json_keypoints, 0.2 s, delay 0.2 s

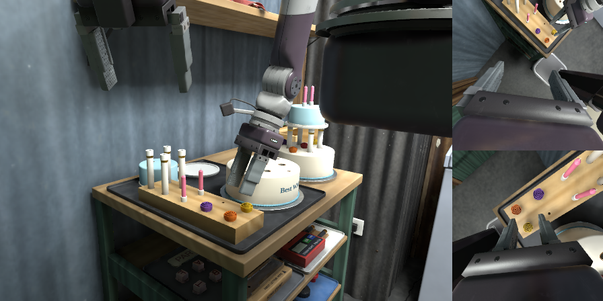R 363 6 98, 15 37 -92, 93 -37 0, 44. L 342 236 312, 23 -35 -91, -83 -55 0, 94. Base. Camera -9 472 323, 64 -72 -25, -75 -67 2
{"right": {"points": [346.0, -38.4, 208.4, 333.7, 17.5, 98.2, 393.1, -6.2, 98.2]}, "left": {"points": [314.4, 278.7, 420.4, 294.9, 204.9, 311.7, 389.9, 267.9, 311.6]}, "base": [0.0, 0.0, 0.000]}

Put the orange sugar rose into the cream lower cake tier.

{"right": {"points": [333.1, -4.7, 192.3, 319.4, 51.7, 82.4, 379.3, 29.5, 82.2]}, "left": {"points": [314.4, 279.3, 420.3, 294.9, 205.4, 311.6, 389.9, 268.4, 311.5]}, "base": [0.0, 0.2, 0.000]}
